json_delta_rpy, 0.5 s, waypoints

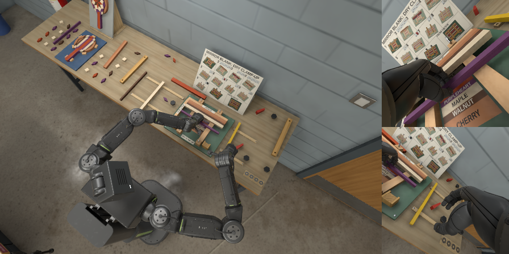R 523 -292 230, 0 1 -100, 100 0 0, 40, tips 12 13 104, 20 65 105, 6 65 105, -9 33 55, -18 33 50. L 663 -30 55, 14 2 -99, -99 0 -14, 7, tips 13 -31 104, 20 -51 105, 5 -51 105, -9 -36 47, -18 -35 42. Base. Camera 143 -326 1355, 32 23 -92, 57 -82 0

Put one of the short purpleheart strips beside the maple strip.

{"right": {"position": {"x": 0.0, "y": 0.2, "z": -0.3}, "rotation": {"roll": -0.1, "pitch": 0.0, "yaw": 0.0}, "grip": 0.48, "thumb": {"thumb_x": 0.1, "thumb_y": 0.1, "thumb_z": 0.0}, "index": {"index_x": 0.0, "index_y": -0.1, "index_z": 0.0}, "ring": {"ring_x": -0.1, "ring_y": 0.1, "ring_z": -0.7}, "little": {"little_x": 0.2, "little_y": 0.0, "little_z": 0.1}}, "left": {"position": {"x": -0.3, "y": 2.0, "z": -1.2}, "grip": 0.18, "thumb": {"thumb_x": 0.0, "thumb_y": 3.0, "thumb_z": 0.1}, "index": {"index_x": 0.2, "index_y": -3.1, "index_z": 0.1}, "middle": {"middle_x": 0.1, "middle_y": -3.1, "middle_z": 0.2}, "ring": {"ring_x": -0.3, "ring_y": 0.7, "ring_z": -0.1}, "little": {"little_x": 0.3, "little_y": 0.0, "little_z": -0.1}}}
